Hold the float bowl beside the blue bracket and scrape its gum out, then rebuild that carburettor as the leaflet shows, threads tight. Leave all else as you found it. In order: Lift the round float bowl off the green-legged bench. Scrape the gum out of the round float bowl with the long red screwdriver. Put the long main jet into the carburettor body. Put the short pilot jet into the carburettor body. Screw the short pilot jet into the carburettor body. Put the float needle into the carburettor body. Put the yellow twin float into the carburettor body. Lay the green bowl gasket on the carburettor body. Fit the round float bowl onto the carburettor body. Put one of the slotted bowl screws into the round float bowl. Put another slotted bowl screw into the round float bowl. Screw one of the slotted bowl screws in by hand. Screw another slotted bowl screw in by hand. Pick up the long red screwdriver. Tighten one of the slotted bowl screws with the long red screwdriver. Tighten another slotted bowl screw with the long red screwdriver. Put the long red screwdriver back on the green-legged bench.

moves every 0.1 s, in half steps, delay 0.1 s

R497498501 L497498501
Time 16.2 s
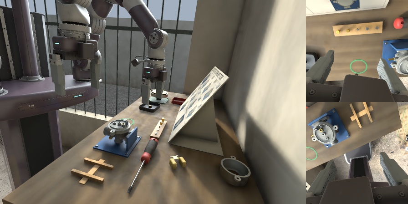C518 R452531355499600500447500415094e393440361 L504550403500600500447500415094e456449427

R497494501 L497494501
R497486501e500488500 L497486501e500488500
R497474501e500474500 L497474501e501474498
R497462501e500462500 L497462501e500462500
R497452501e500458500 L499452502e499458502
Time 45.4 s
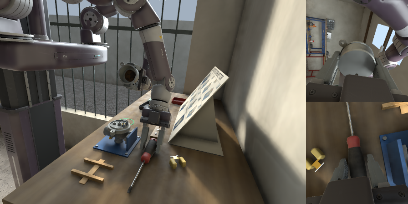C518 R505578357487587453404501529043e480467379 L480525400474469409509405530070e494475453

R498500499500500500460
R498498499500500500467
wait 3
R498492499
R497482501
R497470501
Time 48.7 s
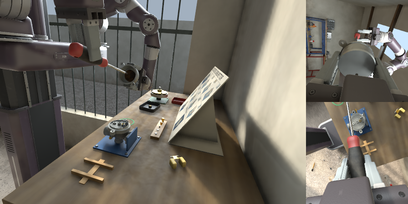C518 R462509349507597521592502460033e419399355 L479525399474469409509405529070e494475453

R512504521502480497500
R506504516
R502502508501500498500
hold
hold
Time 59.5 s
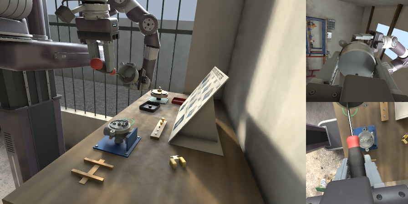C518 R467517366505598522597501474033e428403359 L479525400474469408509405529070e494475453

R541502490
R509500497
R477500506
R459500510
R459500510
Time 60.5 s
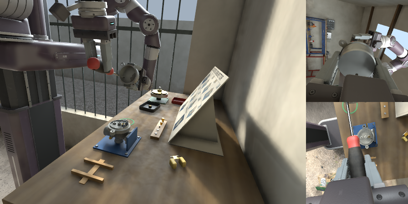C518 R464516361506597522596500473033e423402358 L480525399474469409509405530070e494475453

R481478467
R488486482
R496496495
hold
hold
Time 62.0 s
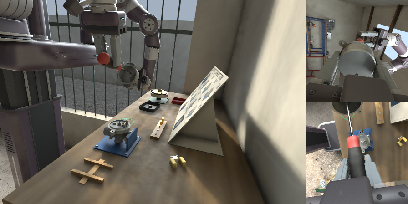C518 R470513366507597523596500473033e425402359 L480525400474469409509405530070e494475453

hold
hold
R485500504
R477500508
R489500505
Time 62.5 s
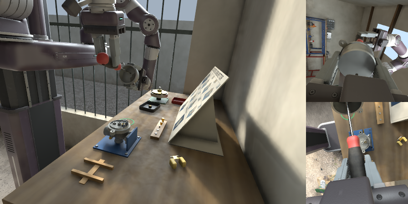C518 R468513367508597522596499472033e423402360 L480525400474469409509405530070e494475453

R514500497
R537502492
R544502489
R511502498
R467500509
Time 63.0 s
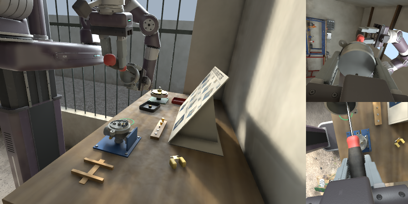C518 R474514365506597523597500474033e429403359 L480526400474469408509405530070e494475454

R443500516
R444500514e478490504
R484502506
R532504493
R554504486
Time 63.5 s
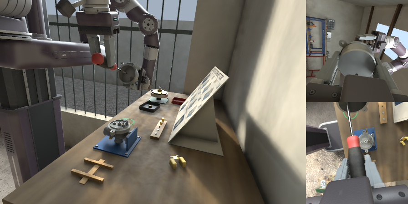C518 R468514367506597523597500475033e426402359 L479525400474469409509405530070e494475453

R551502487
R508500498
R466500510
R443500516
R443500516
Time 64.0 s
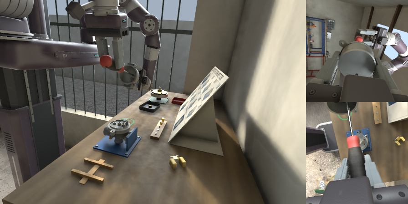C518 R468515367508597522596498472033e425402360 L479525400474469409509405530070e494475454

R487502505
R532504493
R554504486
R551502487
R509500497499504497500
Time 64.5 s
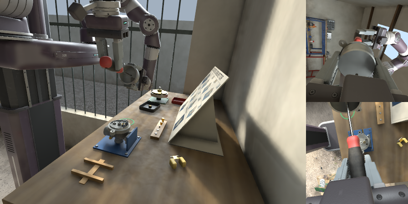C518 R474515365505597523597501475033e431403358 L480526400474469408509405529070e494475453

R466500510
R441500518
R444500517
R487502505
R530504492
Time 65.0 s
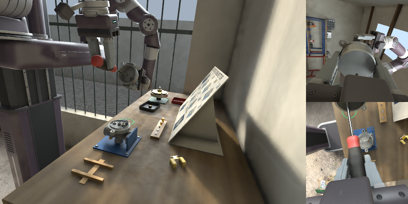C518 R466515367507597522596499473033e425402360 L479525400473469409509405530070e494475454

R552504485
R550502488
R510500500
R469500510
R466498510
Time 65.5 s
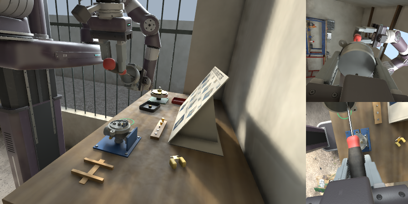C518 R472516365508597522596499472033e429403359 L480526400474469409509405529070e494475454

R481500506
hold
hold
R473500508
R455500512
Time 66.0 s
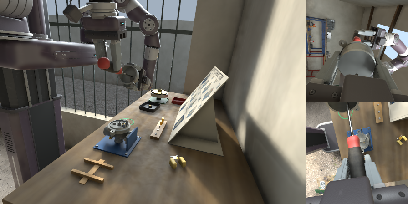C518 R469516366507597522596499472033e427403359 L480526400474469409509405529070e494475453

R483500507
R523502494
R550504488
R550504488
R514502497
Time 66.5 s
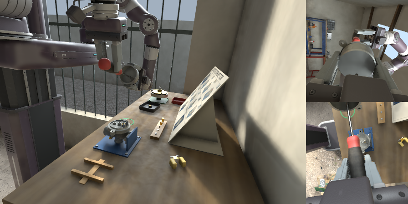C518 R472517365505597523597501475033e430404358 L480525400474469408509405529070e494475454

R470500508
R445498516
R445500516
R487502505
R526504494
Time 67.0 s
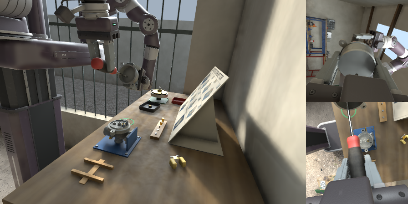C518 R466517366507597522596499473033e426403359 L479525400473469409509405529070e494475454

R547504489
R545502488
R508500498
R470500508
R451500515
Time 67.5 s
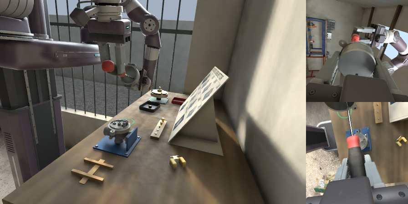C518 R471518365508597522596499472033e429404358 L480525400474469409509405529070e494475454

R454500514
R487502505
R522504496
R540504491
R541502490
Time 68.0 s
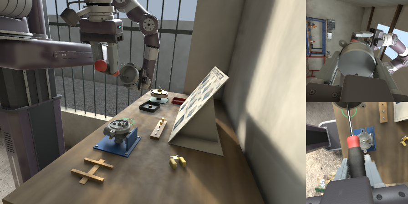C518 R471518365505597523597501475033e431404358 L480526400474470408509405529070e494475454

R508502498
R475500507
R458500512
R456500511
R473498501
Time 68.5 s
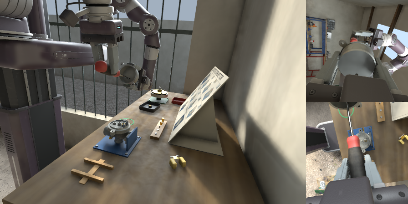C518 R467518366508597522596499472033e427404359 L479525400474469409509405529070e494475453

R491496489
R495490472
R491484464
R487482462
R485484465
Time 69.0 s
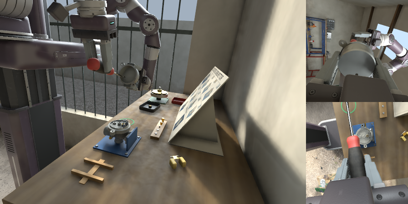C518 R465516359507597523596500473033e424403357 L480525399474469409509405529070e494475453

R490490479
R496496492
hold
hold
hold
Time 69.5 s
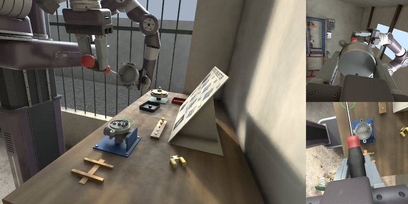C518 R464515356507597523596500473033e423402356 L480525399474469409509405529070e494475453

hold
L498500503
L502500508500498500500
L505502513498490499500
L509504518498480499500
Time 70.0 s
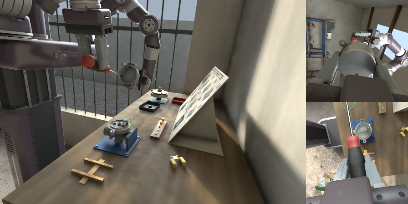C518 R464515356507597523596500473033e423402356 L480526401475469408508405530070e494475454

R495496497 L521506522499466497500
R496494492500502500500 L536506525502454494500
R499492487499512502500 L552506527507440490500
R507492483498526506500 L567506527512430489500
R522492486496538509500 L578506528524424487500
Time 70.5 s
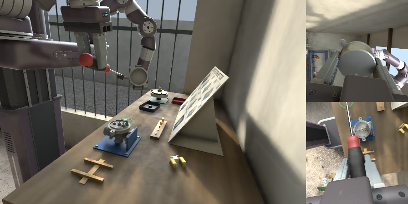C518 R464513353507597521593502464033e423402355 L493528408520473406488404525070e490476465

R537494492494548513500 L587506529535422488500
R558496501490558515500 L585508535546426490500
R575496508486568517500 L578512545556430493500
R582500515484576516500 L565512557566438500500
R582506518484582513500 L553512568573444507500
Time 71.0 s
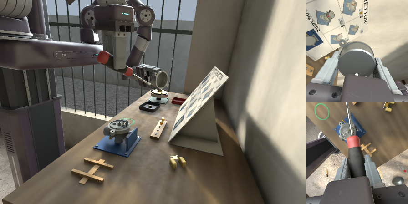C518 R481513353500600507557506418033e436405357 L514531419574508434480408467070e487460460

R571520517483584507500 L537512579577454515500
R559536514481586504500 L523512586579464523500
R542554510478588500500 L510512590578474532500
R529570508478588497500 L499512589576484541500
R521582505476588493500 L483512583571498552500
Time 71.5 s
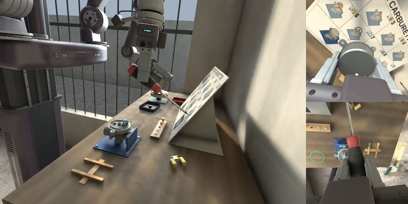C518 R496525356494599489480488403033e454416363 L520536442579559482514455412070e479433453

R515588503475588490500 L468510578561510559500
R512590504473588486500 L451506571549522563500
R511592505473588483500 L440506565538530565500
R509592504473586479500 L435504559524534563500
R510590502471584475500 L435502552514532561500
